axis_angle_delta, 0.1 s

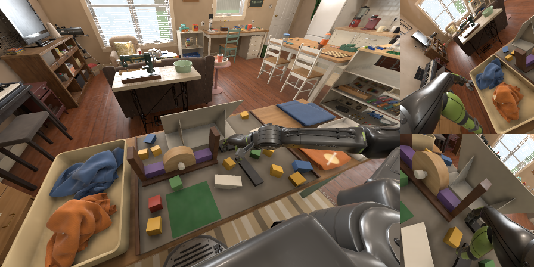R 388 -288 886, -1 0 -100, 97 25 -1, 62, tips 15 8 125, 23 85 126, 6 85 125, -10 40 66, -21 40 59. L 296 414 1196, 0 0 -100, -100 0 0, 96, tips 15 12 123, 23 -106 124, 6 -106 125, -10 -40 66, -21 -39 60. Base. Head -20 45. Camera 97 -27 1384, 66 -24 -71, -34 -94 0

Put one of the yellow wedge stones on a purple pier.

right position: 0.1 0.0 -2.2; rotation: -0.03 -0.94 -0.34 0.3; gripper: 6.2; thumb: 0.0 0.0 0.0; index: 0.0 0.1 0.0; ring: 0.0 0.0 0.0; little: 0.0 0.0 0.0
left position: 0.0 0.0 0.0; thumb: 0.0 0.0 0.0; index: -0.1 0.0 0.0; middle: 0.0 0.0 0.0; ring: 0.0 0.0 0.0; little: 0.0 0.0 0.0
base: 0.0 0.0 0.0
